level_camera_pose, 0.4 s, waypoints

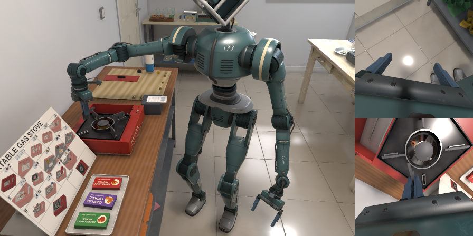R -435 647 1088, 0 100 0, 72 0 -69, 4. L 424 1150 891, -41 84 -34, -61 2 79, 110. Base. Camera 1618, 0 53 85, 100 1 0
R391662522500600500572500431004 L606788473459584466439502579110 B500500500

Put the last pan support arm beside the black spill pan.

R389670509499600500564501423000
